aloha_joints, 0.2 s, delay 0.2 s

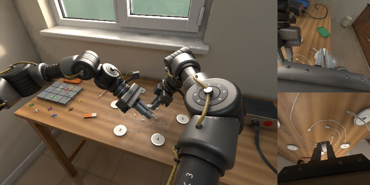R joints 106 15 -116 51 -64 50 31, 670 -150 71, -7 47 -88, -97 -25 -6, 17. L joints 93 6 -81 79 -48 19 -99, 544 -165 147, -9 -81 -58, -100 7 5, 6. Torso joints 583. Camera 184 -261 555, 73 27 -63, 33 -94 -2
[1.629, 0.108, -1.412, 1.384, -0.830, 0.339, -1.731, 0.05, 1.842, 0.264, -2.024, 0.891, -1.115, 0.868, 0.537, 0.16, 0.583]

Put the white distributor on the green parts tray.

[1.625, 0.091, -1.448, 1.267, -0.780, 0.539, -1.940, 0.00, 1.916, 0.489, -1.922, 1.229, -1.082, 0.751, 0.389, 0.00, 0.583]
